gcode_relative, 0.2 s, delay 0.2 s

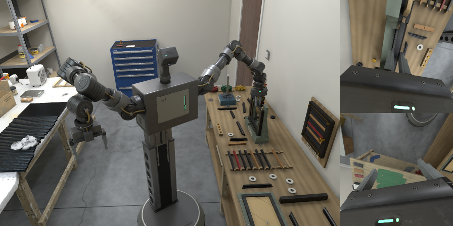R 379 -537 1357, 0 0 -100, 0 100 0, 110. L 98 754 1058, 13 -8 -99, -50 -87 0, 13. Base. Camera 1284 -655 2001, -76 42 -49, 50 86 -5

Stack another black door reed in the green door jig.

T2 G91 G1 X0.6 Y0.2 Z-39.7 A0.0 B0.0 C0.0 S0.3
